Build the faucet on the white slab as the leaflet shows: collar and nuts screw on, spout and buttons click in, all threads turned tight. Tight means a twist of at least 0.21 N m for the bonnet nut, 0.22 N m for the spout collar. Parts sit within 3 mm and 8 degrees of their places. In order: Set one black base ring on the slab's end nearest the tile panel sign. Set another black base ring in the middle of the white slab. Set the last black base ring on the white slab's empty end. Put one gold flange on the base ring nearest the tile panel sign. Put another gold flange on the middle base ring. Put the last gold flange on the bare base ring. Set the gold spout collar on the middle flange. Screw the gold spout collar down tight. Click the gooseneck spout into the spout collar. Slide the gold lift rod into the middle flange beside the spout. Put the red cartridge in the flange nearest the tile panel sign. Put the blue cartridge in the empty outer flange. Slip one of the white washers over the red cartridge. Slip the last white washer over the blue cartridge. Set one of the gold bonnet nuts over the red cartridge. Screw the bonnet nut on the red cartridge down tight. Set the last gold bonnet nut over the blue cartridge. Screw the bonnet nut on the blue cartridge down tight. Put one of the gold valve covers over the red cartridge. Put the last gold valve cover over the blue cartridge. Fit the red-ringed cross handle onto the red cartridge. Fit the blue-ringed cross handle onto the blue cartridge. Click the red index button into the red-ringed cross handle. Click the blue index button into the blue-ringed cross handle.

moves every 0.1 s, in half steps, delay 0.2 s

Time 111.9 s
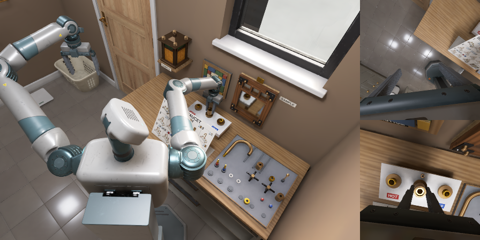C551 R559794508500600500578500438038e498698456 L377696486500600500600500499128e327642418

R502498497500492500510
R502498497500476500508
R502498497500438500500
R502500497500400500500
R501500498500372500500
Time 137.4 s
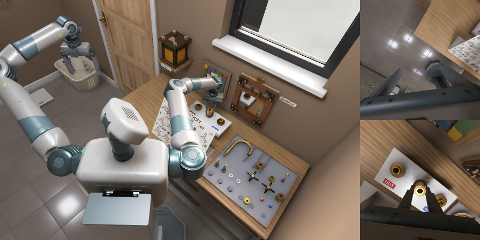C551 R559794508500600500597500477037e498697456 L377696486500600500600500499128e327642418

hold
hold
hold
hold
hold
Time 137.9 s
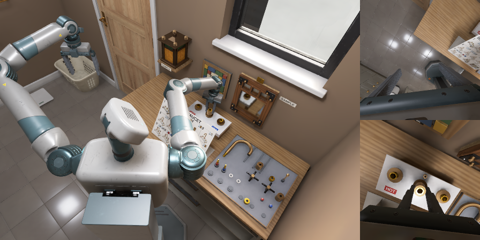C551 R559794508500600500590500456037e498697456 L377696486500600500600500499128e327642418

R503498499501524498500
R503498499501546498500
R503498499501546498500
hold
hold
R503498499501504498500
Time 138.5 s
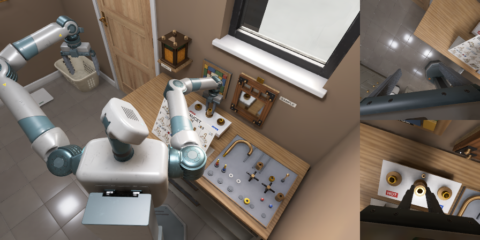C551 R559794508500600500581500441037e498698456 L377696486500600500600500499128e327642418

hold
hold
hold
R503498499500490500510
R503498499500474500509
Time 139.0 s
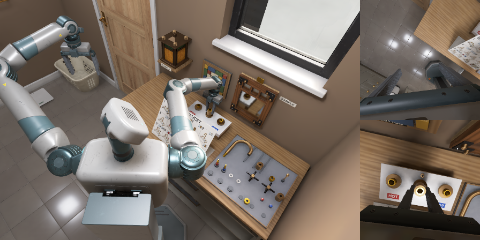C551 R559794508500600500577500437037e498698456 L377696486500600500600500499128e327642418

R503498499500436500500
R502500497500398500500
R500498496500370500500
R500498496500358500500
R499498497502352501500e509490501
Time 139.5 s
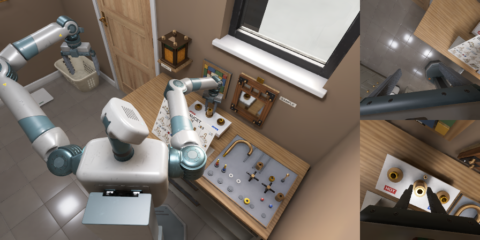C551 R560794508500600500597500477047e498698456 L377696486500600500600500499128e327642418

R501500498502352501500 Le506504506
R504498498502350501500
R504500498501352498500
R502496497501350498500e510492504
R501498498500358500500
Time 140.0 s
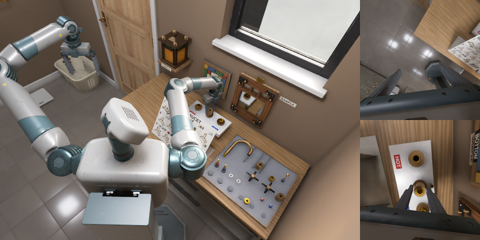C551 R559794508500600500579500562046e499696456 L377696486500600500600500499128e327642418

R501498498500396500500
R502500497500440500500
R502498497
hold
hold
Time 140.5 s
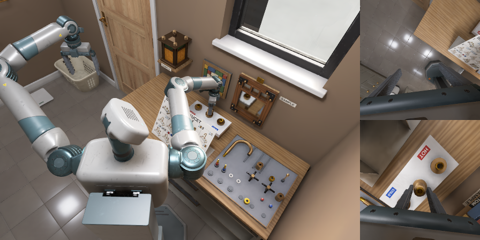C551 R560794508500600500515500599046e500694456 L377696486500600500600500499128e327642418

hold
R501498498500510500460
R501498498500526500460
R501500498500562500462
R501500498500598500500
R501500498500624500500
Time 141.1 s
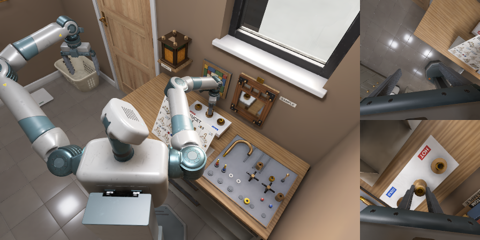C551 R559794508500600500518500598037e499694456 L377696486500600500600500499128e327642418

R501500498500638500500
R501498498500642500500
R501498498500644500500
R501498498500644500500
R501498498500638500500e504508500
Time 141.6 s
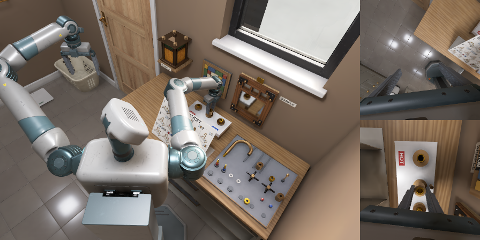C551 R559794508500600500582500558037e499696456 L377696486500600500600500499128e327642418

R503498499500602500500
hold
hold
hold
R502498497
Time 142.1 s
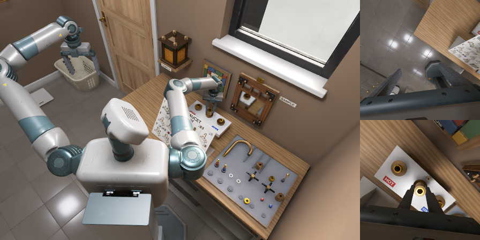C551 R559794508500600500599500483038e498697456 L377696486500600500600500499128e327642418

hold
R502498497500506500513
hold
hold
hold
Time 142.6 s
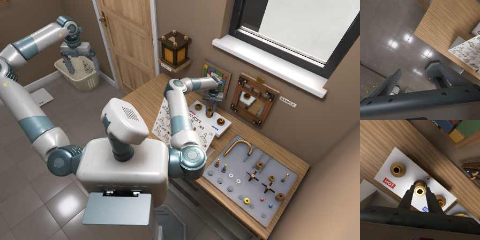C551 R560794508500600500598500479050e498697456 L377696486500600500600500499128e327642418

hold
hold
Re503514499
Re495536497
Re490552494
Re489566491
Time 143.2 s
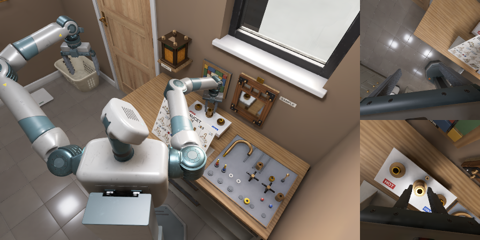C551 R560794508500600500598500478050e498698456 L377696486500600500600500499128e327642418

Re490566489
Re496570488
R501500498502500501500e500574486
Re502572485
Re508574484
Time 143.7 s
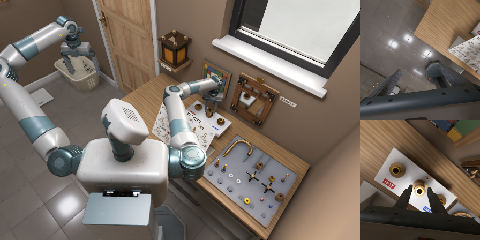C551 R560794508500600499597500478050e496708454 L377696486500600500600500499128e327643418

Re511572483
Re514562485
hold
hold
hold
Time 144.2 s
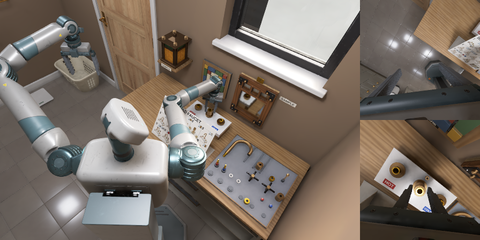C551 R559794508500600500597500478050e496724451 L377696486500600500600500499128e327643418

hold
hold
R501494498
R501470498
R504444493
R515432476495504504500
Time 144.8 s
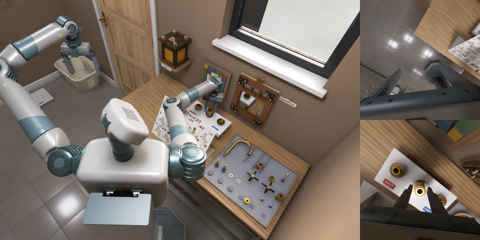C551 R559794508500600500597500478050e496724451 L377696486500600500600500499128e327643418

R531440451489510507500
R552466420478518512500
R570492395471524520500
R583516378468526525500e602492514
R585530371467528527500e611476515
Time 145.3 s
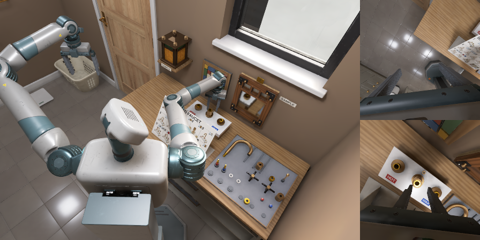C551 R563784502497600496596502474050e498719453 L377696486500600500600500499128e327643418

R582536372469528528500e619468513
R578538374470528529500e631470506
R578540374472528530500e645472498
R580540375474526531500e655482486
R579538377474526531500e664488475
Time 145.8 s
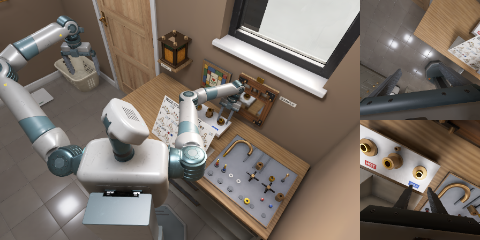C551 R579789478477595477589511455050e519715455 L377696486500600500600500499128e327643418

R577534383477526530500e665498462
R562542404481522526500e643510455
R545548431488516519500e612526457
R523546463494508510500
R510536480
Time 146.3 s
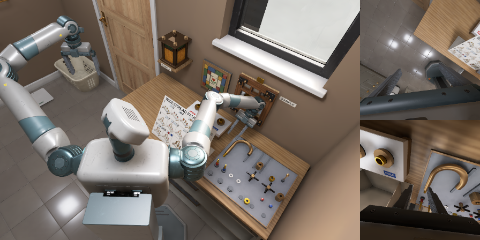C551 R594797455453583468576519437050e549713450 L378696486500600500600500499128e327643418

R501520494
hold
hold
hold
hold
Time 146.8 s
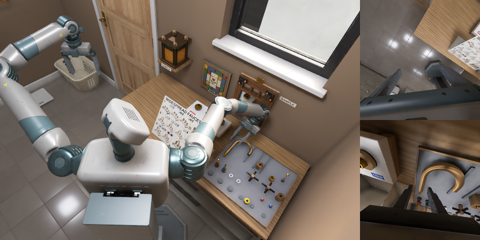C551 R597805451448579468572520434050e558717446 L377696486500600500600500499128e327643418

hold
hold
R497498498
hold
hold
hold
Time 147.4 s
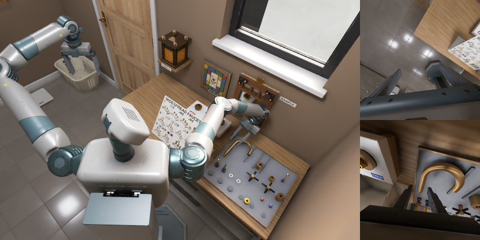C551 R597805451448579468572520434050e558717446 L378696486500600500600500499128e327643418

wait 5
R498492496492500495486
R498488496483500489500
R496486495475500484500
R497490493474498481500
R497496493472498480500
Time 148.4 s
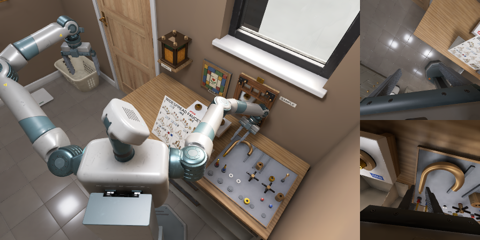C551 R596804450450579465573517433036e556718446 L378696486500600500600500499128e327643418

R497502493476498482500
R499510494481500488500
R499516494490500494500
hold
hold
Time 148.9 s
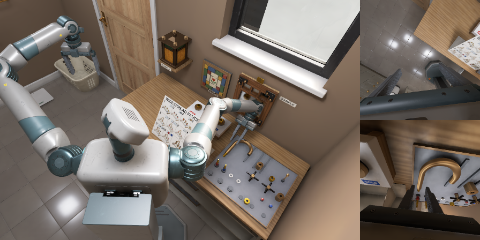C551 R596804450459577451574496433036e552721447 L377696486500600500600500499128e327643418

hold
hold
hold
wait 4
R502504501511500505500
R503510502522500509500
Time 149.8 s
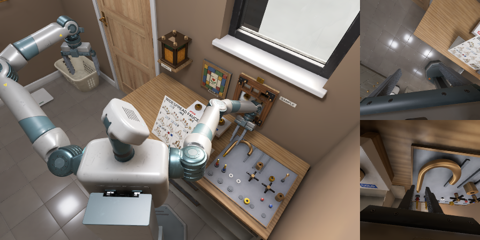C551 R596806450460577450574494433036e552722447 L378696486500600500600500499128e327643418

R505522503530500512500
R503532502529500511500
R503542499519500507500
R501546498
R500536500
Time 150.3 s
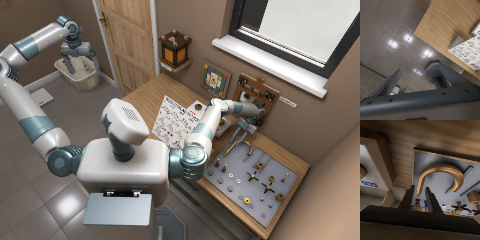C551 R597809450456581461574508433036e554721446 L378696486500600500600500499128e327643418

hold
hold
R499500497
hold
hold
hold
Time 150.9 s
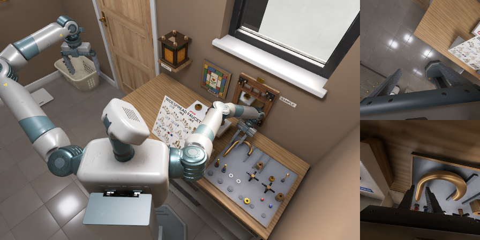C551 R597815450455581463574511433036e556725444 L378696486500600500600500499128e327643418

hold
hold
hold
R498498499502500501500
hold
R498498499502500501464
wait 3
R499494497
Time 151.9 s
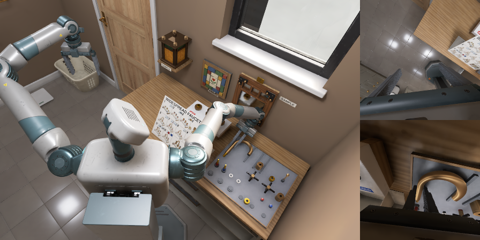C551 R597815451454581464574511433022e556725444 L378696486500600500600500499128e327643418

R498474499502498497500
R495450504507496493500
R492434516517488480500
R489426529530480467500
R485426540539472456500
R481420549550460451500
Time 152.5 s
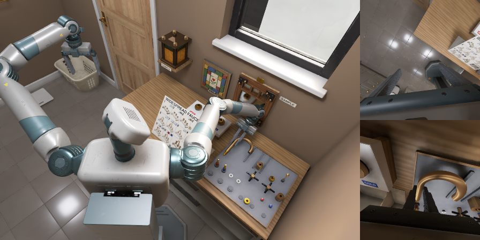C551 R596809452460585467576512436022e551720448 L378696486500600500600500499128e327643418

R477414556557444451500
R474418557552424462500
R473428551542408474500
R472444544525394487500e426458501
R474458538513386494500
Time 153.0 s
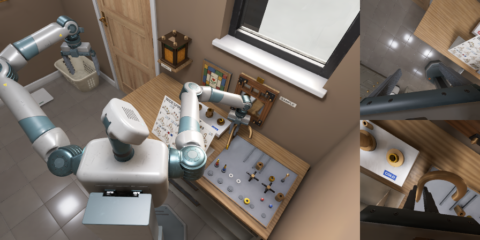C551 R591793464496600495597503476022e514701457 L377696486500600500600500499128e327643418

R473464535506382499500
R473466532503382499500
R473464532503382499500
R471464531501382498500
R471464531501382498500
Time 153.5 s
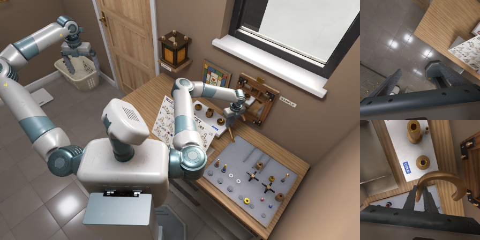C551 R587787471499600500589501545022e507696457 L378696486500600500600500499128e328643418

R471466531500382500500
R473464532502382501500
R474466531502382501500e484482499
R473466532502382501500e485478498
R473466532502382501500e485480498
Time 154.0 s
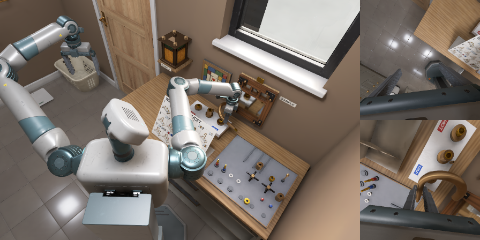C551 R581780477500600499529501596022e501694457 L377696486500600500600500499128e327643418

R473464532502382501500e483482497
R473464532502382501500e483482497
R474464531502382501500e488480497
R473464532502382501500e486476496
R474466531502382501500e492478497
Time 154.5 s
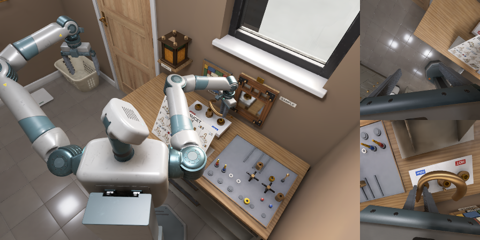C551 R575774484500600500450500587022e498690456 L377696486500600500600500499128e327642418

R473464532502382501500e492480497
R473466532502382501500e490480496
R473466532500380500500e492484497
R471468531500380500500e492482497
R472468530497382501500e498484499
